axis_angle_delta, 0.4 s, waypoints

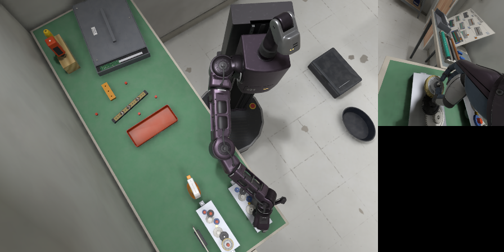R 669 -12 923, 0 0 -100, 100 -8 0, 9, tips 14 23 91, 16 53 91, 5 37 56, -8 35 50, -18 34 45. Base. Camera 558 -317 2234, -25 1 -97, 6 100 0

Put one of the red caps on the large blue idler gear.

position: -5.5 -4.5 2.8; gripper: 1.3; thumb: 0.0 -0.1 0.0; index: -0.1 0.3 0.0; middle: 0.0 0.0 0.5; ring: 0.0 0.0 0.2; little: 0.0 -0.2 0.3
base: 0.0 0.0 0.0
